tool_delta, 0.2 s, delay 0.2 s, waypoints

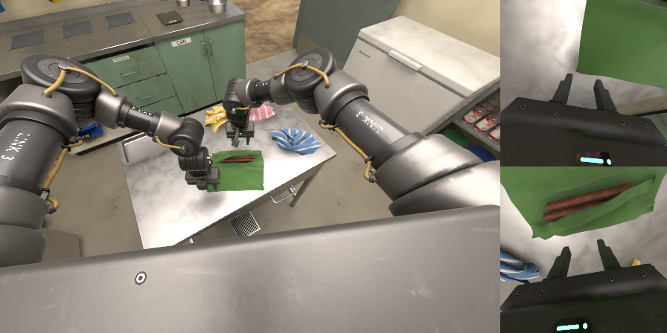R -42 636 492, -2 99 13, -100 -1 -6, 50. L -162 643 275, 0 100 0, 100 0 2, 41. Base. Head -7 60. Camera 1533, 0 87 50, 100 0 0

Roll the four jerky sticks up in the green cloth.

R502501521500499500500 L500500500501500498500 B500500499 E501500
